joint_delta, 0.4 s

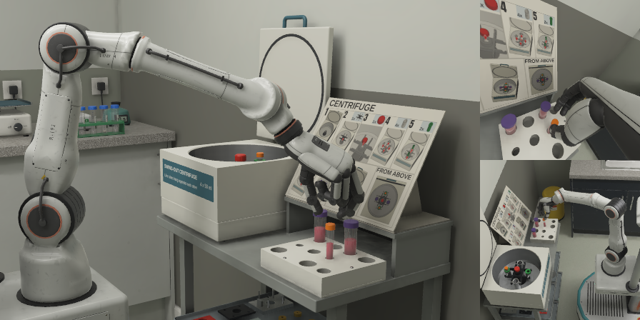R joints 35 2 108 -6 35 12, 583 -306 161, 20 17 -96, 62 -79 0, 32, tips 21 40 177, 33 93 178, 9 93 178, -14 57 94, -30 55 84. Torso joints 345. Base. Camera -341 -1316 531, 55 81 -19, 83 -56 0

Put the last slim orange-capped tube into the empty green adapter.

R501501502506497493501t500500500r500500500l500500500 B500500500
